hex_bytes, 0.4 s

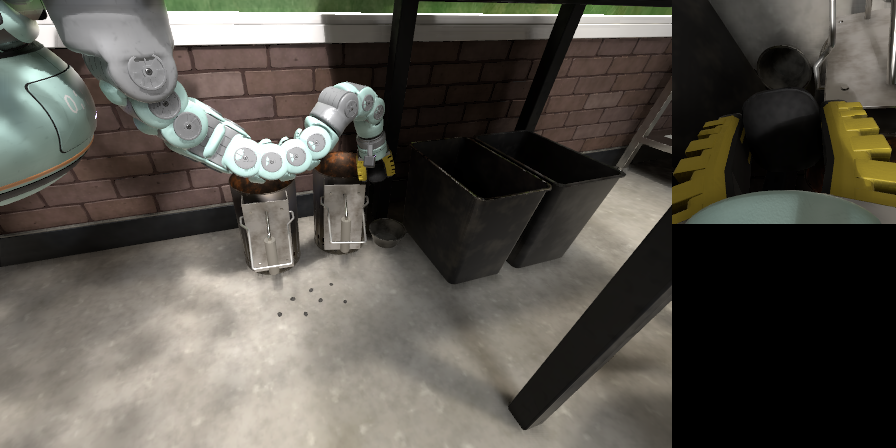R 115 377 734, 23 95 20, -97 23 1, 46. Camera 719, 1 60 80, 100 -2 0

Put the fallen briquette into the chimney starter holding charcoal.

3F3A137877B37C68DF940
